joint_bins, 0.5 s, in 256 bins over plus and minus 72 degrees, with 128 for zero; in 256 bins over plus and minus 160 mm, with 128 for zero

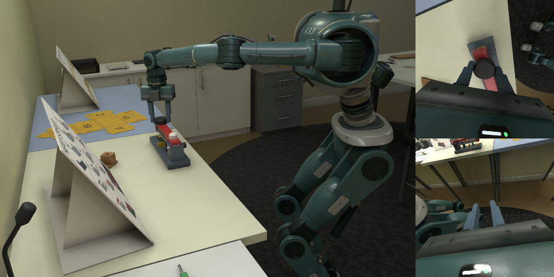R joints -57 2 83 122 -58 102 -81, 79 -400 125, 68 57 -47, 64 -77 0, 25. L joints 93 2 -109 36 -73 82 119, 620 76 100, 0 0 -100, -100 5 0, 47. Torso joints 361. Base. Camera 295 1312 524, 12 -92 -37, -99 -11 -4

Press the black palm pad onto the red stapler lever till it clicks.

128 128 128 128 128 128 128 58 127 127 128 125 128 129 126 87 128 128 128 128
